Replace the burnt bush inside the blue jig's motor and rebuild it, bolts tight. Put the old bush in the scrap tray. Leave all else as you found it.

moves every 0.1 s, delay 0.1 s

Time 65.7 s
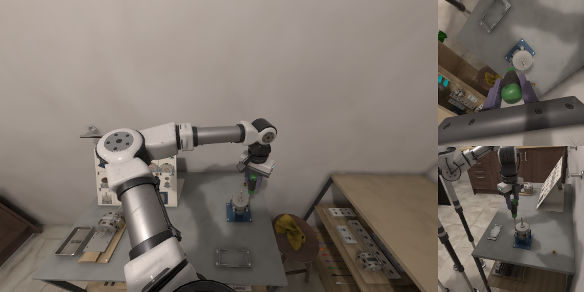C536 R535617344500600500417500556033e449555314

R499502500501438501500e499504501
R499502500501438500500e499501500
R499501500500442501500
R500497500500463501500
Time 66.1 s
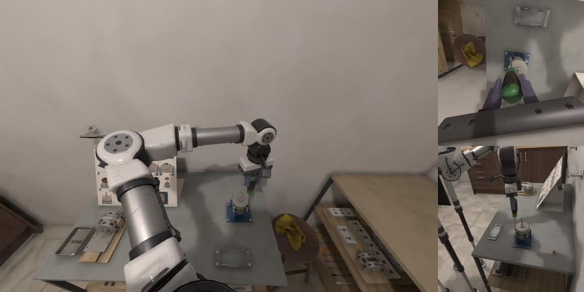C536 R534617344501600500408501460033e448557314

R500494500500490501500
R500494500500523500500
R500497501500548500500
R501499501500559500500
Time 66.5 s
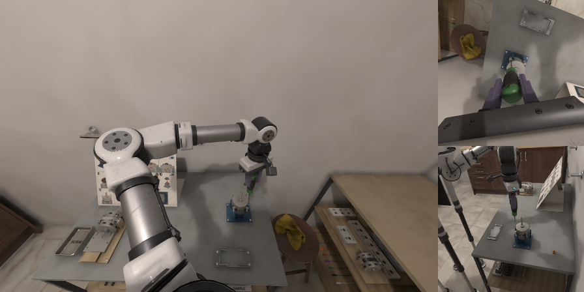C536 R534615344500600500408500461033e448555313

R501499501500561500500
R501500500500562499500e499514504
R500500500500562499500
R500500500500562500500
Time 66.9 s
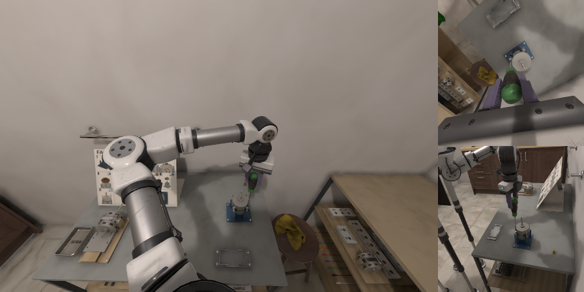C536 R535615344500600501412500547033e448561316

R501500500500562500500
R501500500500562500500
R501500499500562500500
R501500499500562500500
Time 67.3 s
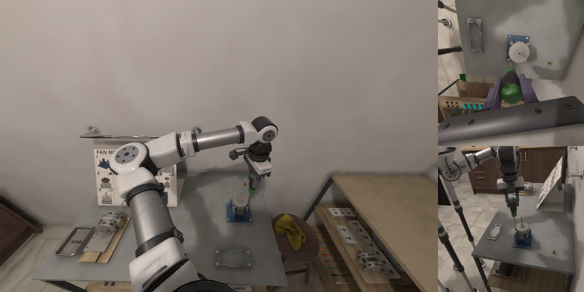C536 R535615344500600501482499598033e448567317

R501500499499562500500e501506502
R500500500499562500500e499497499
R500500500500562500500
R500500499500562500500
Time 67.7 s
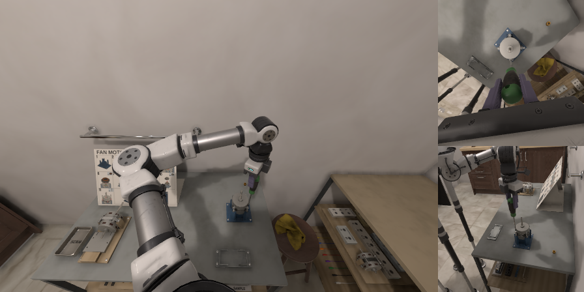C536 R535615344500600500566499575033e448570318

R500500499500562500500e499497499
R499500500500562500500
R499499499500562500500
R500500499499562500500e498499499
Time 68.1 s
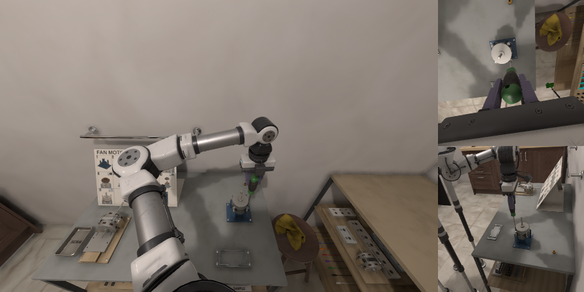C536 R535615343500600501600500495033e448571318

R499500500500561500500e499494498
R499501500500561500500
R500503500500558500500
R500505500500538500500
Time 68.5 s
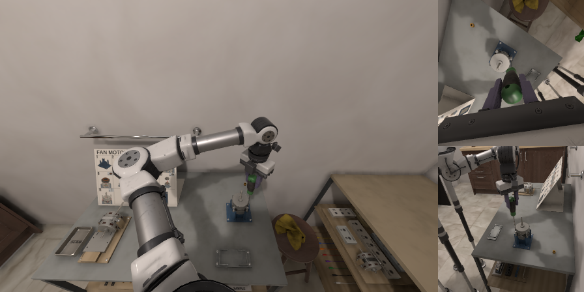C536 R535616343500600500559500420033e448572318

R500505500
hold
R500502500
hold
